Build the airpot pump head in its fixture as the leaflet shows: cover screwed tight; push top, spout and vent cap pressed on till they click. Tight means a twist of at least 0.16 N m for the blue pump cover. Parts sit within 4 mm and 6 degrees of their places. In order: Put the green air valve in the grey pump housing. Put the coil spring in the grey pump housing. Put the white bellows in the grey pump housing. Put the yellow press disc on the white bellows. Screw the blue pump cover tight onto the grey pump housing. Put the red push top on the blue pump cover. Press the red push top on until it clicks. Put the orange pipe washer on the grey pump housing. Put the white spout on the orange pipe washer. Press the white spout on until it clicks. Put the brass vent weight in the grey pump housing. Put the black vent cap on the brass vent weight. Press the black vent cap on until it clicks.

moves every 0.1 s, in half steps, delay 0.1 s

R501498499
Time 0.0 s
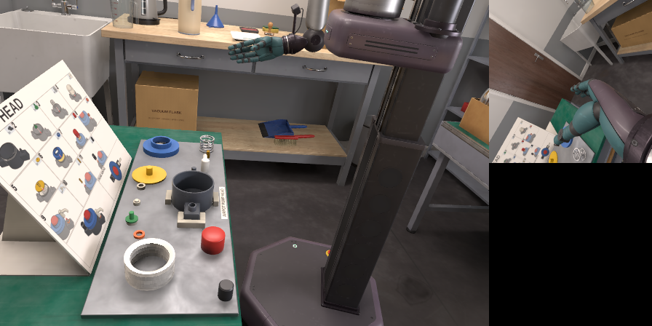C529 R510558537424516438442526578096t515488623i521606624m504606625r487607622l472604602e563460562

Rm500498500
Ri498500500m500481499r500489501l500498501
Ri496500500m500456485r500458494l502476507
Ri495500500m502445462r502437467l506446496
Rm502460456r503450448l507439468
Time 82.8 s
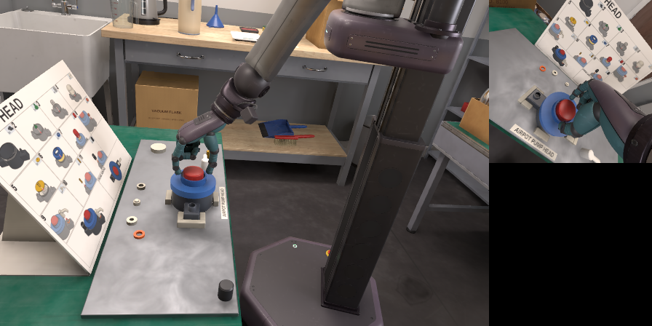C529 R488603421500600500403500475036t516512625i515582625m506543574r490540566l479539560e547474405

Rt500504500i500495500
Rt499504500i499495500
Rt499504500i499495500
Rt500504500i500495500
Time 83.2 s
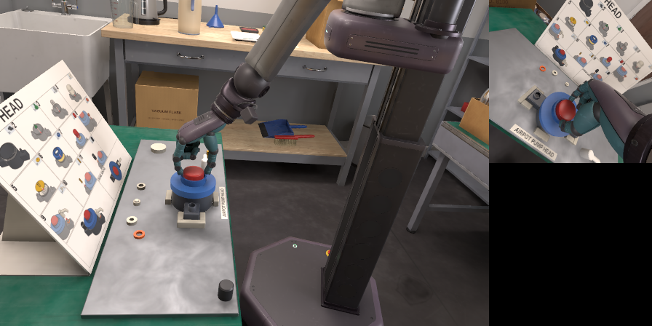C529 R488603421500600500403500476028t515516625i515576625m506543574r490540566l479539560e547474405

Rt500501500i500498500
Rt500506499i501494499m500500499r500500499l500500499
Rt501510498i502490498m500500497r500500497l501500497
Rt501512498i502488498
R501496501t501512498i501487498m500500497r500500497l501501497
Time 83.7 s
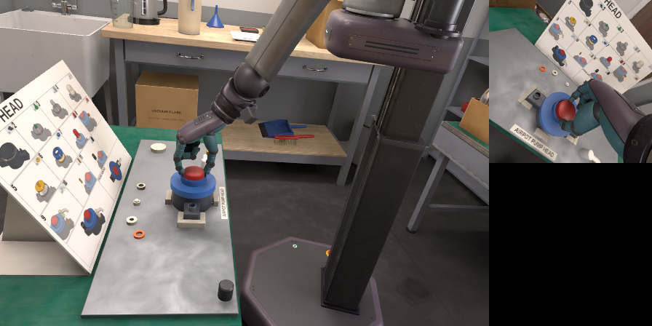C529 R488603421500600500403500476025t515518625i515574625m506543573r490540565l479539558e547474405

R503490500m500500497r500500497l501500497
R503484500m500500497
R501480501m500500497r500500497l500500498
R503484503
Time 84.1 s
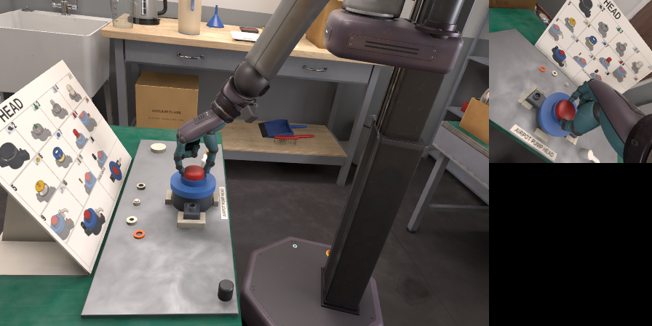C529 R488602421500600500403500476024t515519624i515573626m506543569r490540561l479539555e547473406

R501488501m500500497r500501497l500501498
R501492501
Rm500500497l500501498
hold
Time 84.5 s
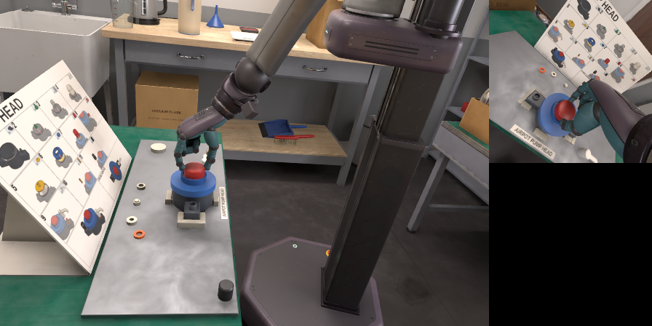C529 R488600421500600500403500475024t515519625i515573626m506543565r490541558l479540553e547471406

Rm500501498r500501499l500501499
R501498501
R501504501
R501510501m500501500r499501499l500501500
R501514501
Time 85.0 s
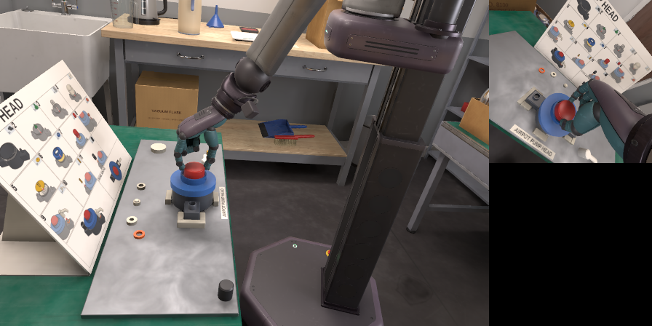C529 R488601421500600500403500475025t515519625i515573626m506544563r490542557l478541551e547472406

R501514501
hold
hold
hold
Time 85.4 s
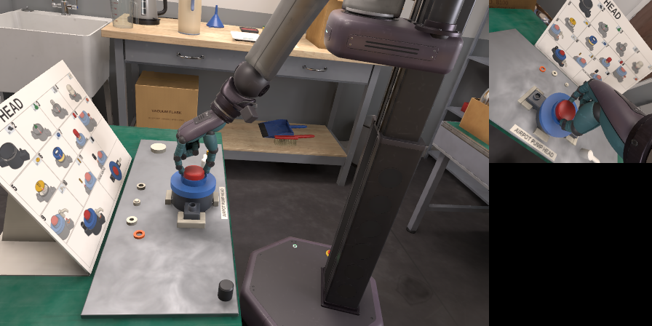C529 R487603421500600500403500475025t515519625i515573626m506545563r490542556l478542551e547474406

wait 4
R504500501
hold
hold
hold
Rt500506499i501494499
Rt500499500i500499500
Rt500498500i500502500
Rt500496500i500504500
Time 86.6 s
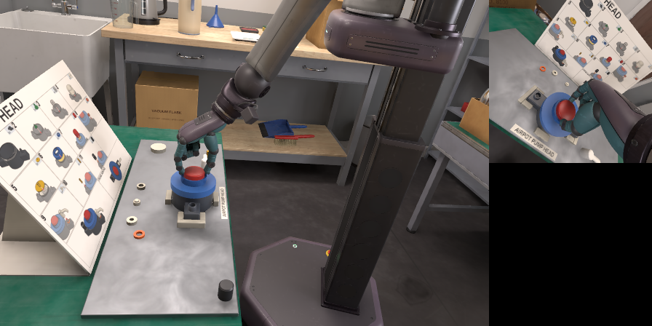C529 R488603421499600500403499476026t515518625i515574626m506545563r490542556l478542551e547474405

Rt500492500i500509500m500499503r500499502l500499501
Rt500494500m500499507r501497503l501498505
Rt500497500i500504500m500498507r500499506l500499503
Rm500500506r500499504l501498503
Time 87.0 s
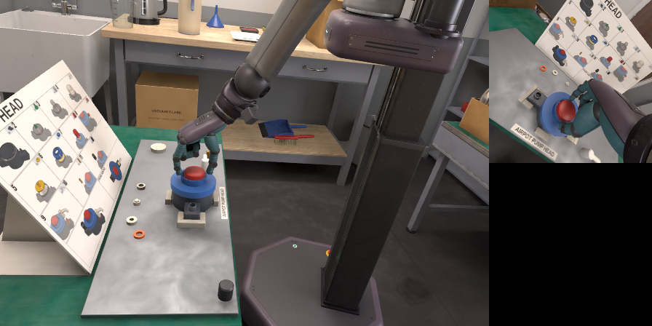C529 R488603421500600500403500475037t515511625i515582626m506544566r490541558l478541553e547474405

R501492501m500500504l501498503
R501482501m500500503r500500502
R501478501m500500502r500500502l500500502
Rr500500502l500500502
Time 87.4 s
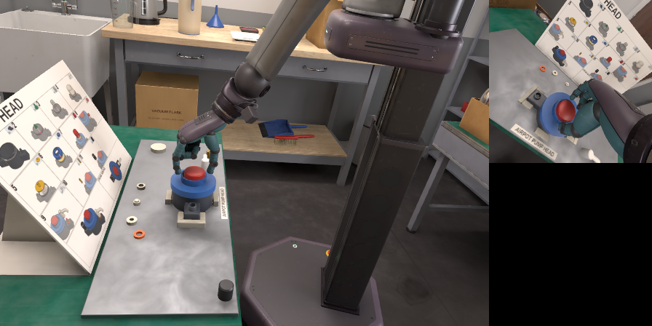C529 R488603421500600500403500475037t515511625i515583626m506543573r490540562l479538557e547473406

Rr500500502
R501496501r500500502
Rl500501501
hold
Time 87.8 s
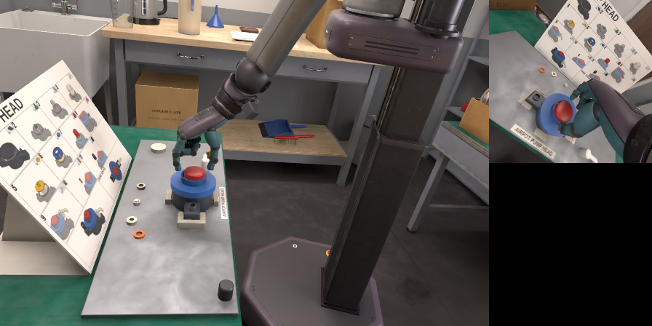C529 R488601421500600500403500476037t515511625i515583626m506544574r490540565l478539559e547472406

hold
Rt500498500i500503500
Rt500491501i500511501
Rt500483500i501518499
Rt500481498i501518497
Rt500486498
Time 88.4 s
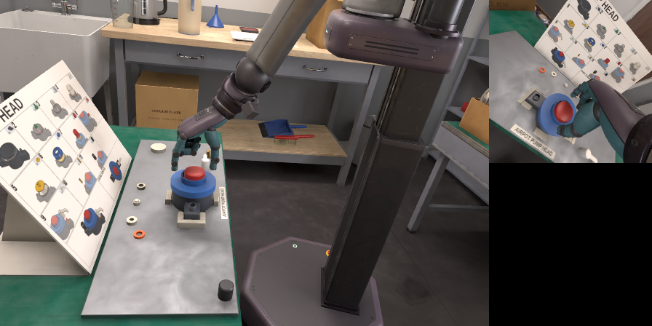C529 R488601421500600500403500475052t515502625i515594626m506544574r490540566l478539560e547471406

Ri500506499
hold
hold
hold
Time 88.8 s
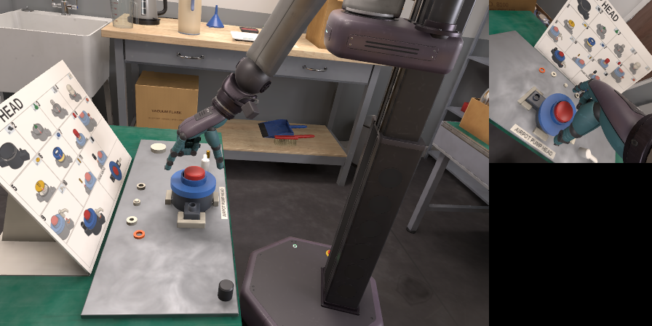C529 R488601421500600500403500475072t515488623i515606623m506544574r490540566l478539560e547471406

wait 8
R492482488t500516501i500484501
R480470471500496500500t500517500i500483499
R457472440500494500500t500514497i500485495
R439490415500490500500t500510491i501486483
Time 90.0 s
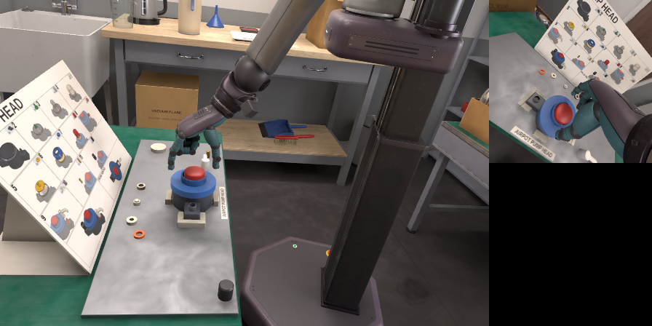C529 R487599419500600500403500475052t515500624i515592625m506544574r490540566l478539560e547469407

R427512396500488500500t501511484i501489485e475522507
R422528389499488499500t501510486i501490490e468542506
R424542390497488500500t501511491e462562506
R429548400499490501500t500509497i500495500e461572508
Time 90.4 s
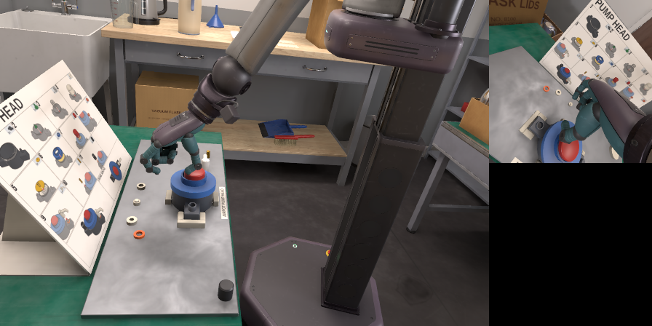C529 R476599404500600500405500469030t516515609i516576608m506544574r490540566l478539560e543470408

R447550422499492501500t500503499i501495499
R464544448i500498500
R482530473t500501500
R494514489499498501500t500500499i500498500
